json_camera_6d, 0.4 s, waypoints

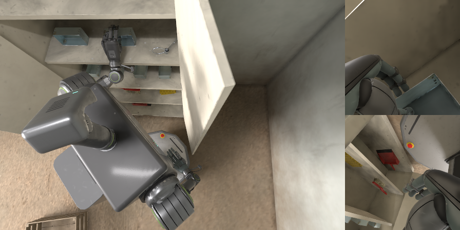R 10 271 1321, -55 -83 -13, -27 3 96, 114, tips 18 -12 147, 25 124 148, 4 125 149, -15 125 145, -33 122 123. L -304 -462 983, 3 -94 34, 6 34 94, 30, tips 18 -31 148, 28 -79 149, 7 -79 149, -12 -48 79, -25 -46 71. Camera 1994, -8 -27 -96
{"right": {"position": [0.010, 0.271, 1.321], "rotation": [0.790, -0.563, 0.242, -0.273, 0.030, 0.962], "gripper": 0.114, "thumb": [0.018, -0.012, 0.147], "index": [0.025, 0.124, 0.148], "middle": [0.004, 0.125, 0.149], "ring": [-0.015, 0.125, 0.145], "little": [-0.033, 0.122, 0.123]}, "left": {"position": [-0.304, -0.462, 0.983], "rotation": [0.997, 0.010, -0.073, 0.065, 0.342, 0.937], "gripper": 0.030, "thumb": [0.018, -0.031, 0.148], "index": [0.028, -0.079, 0.149], "middle": [0.007, -0.079, 0.149], "ring": [-0.012, -0.048, 0.079], "little": [-0.025, -0.046, 0.071]}}

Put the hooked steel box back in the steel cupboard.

{"right": {"position": [0.010, 0.271, 1.321], "rotation": [0.790, -0.564, 0.242, -0.273, 0.029, 0.962], "gripper": 0.114, "thumb": [0.018, -0.012, 0.147], "index": [0.025, 0.124, 0.149], "middle": [0.004, 0.125, 0.149], "ring": [-0.015, 0.125, 0.145], "little": [-0.033, 0.123, 0.122]}, "left": {"position": [-0.310, -0.417, 0.971], "rotation": [0.998, -0.002, -0.060, 0.058, 0.332, 0.941], "gripper": 0.030, "thumb": [0.018, -0.031, 0.148], "index": [0.028, -0.079, 0.149], "middle": [0.007, -0.080, 0.149], "ring": [-0.012, -0.048, 0.079], "little": [-0.025, -0.046, 0.071]}}
